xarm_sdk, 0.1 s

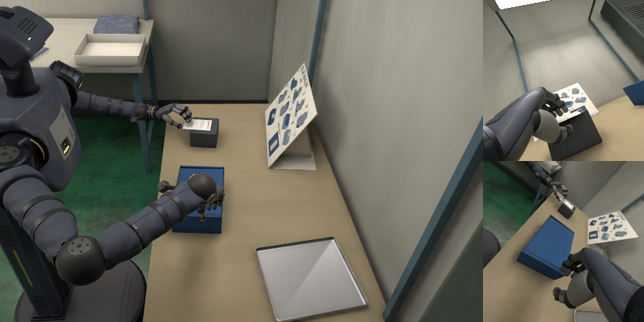R 520 -156 935, 1 0 -100, 16 99 0, 32, tips 16 23 124, 21 70 125, 4 70 126, -13 70 121, -28 72 109. L 441 427 859, 78 -44 -44, -47 5 -88, 25, tips 15 -27 125, 21 -67 125, 4 -67 126, -13 -68 121, -28 -70 109. Base. Camera 532 -962 1780, 9 77 -63, 100 -8 4
right.set_servo_cartesian([520.5, -156.5, 934.7, -179.9, 0.4, 170.5])
right.set_gripper_position(282)
right.move_thumb(15.6, 23.0, 123.9)
right.move_index(20.6, 69.8, 125.0)
right.move_middle(4.2, 69.8, 125.5)
right.move_ring(-12.7, 70.2, 121.2)
right.move_little(-28.0, 72.3, 109.1)
left.set_servo_cartesian([441.1, 427.1, 858.6, -116.5, -9.5, -114.6])
left.set_gripper_position(225)
left.move_thumb(14.6, -27.0, 124.6)
left.move_index(20.9, -67.3, 125.4)
left.move_middle(3.9, -67.5, 125.8)
left.move_ring(-12.5, -68.3, 121.3)
left.move_little(-27.6, -69.9, 109.1)
base.move(0.0, 0.0, 0.0)

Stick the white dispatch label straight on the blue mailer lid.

right.set_servo_cartesian([520.6, -156.4, 934.7, -179.9, 0.3, 170.5])
right.move_thumb(15.5, 23.1, 123.9)
right.move_little(-28.2, 72.0, 109.1)
left.set_servo_cartesian([441.3, 427.2, 858.7, -116.5, -9.5, -114.6])
left.set_gripper_position(156)
left.move_thumb(14.6, -33.0, 124.5)
left.move_index(20.9, -62.3, 125.4)
left.move_middle(3.9, -61.5, 125.8)
left.move_ring(-12.5, -64.3, 121.3)
left.move_little(-27.6, -64.9, 109.1)
base.move(-0.1, 0.0, 0.0)
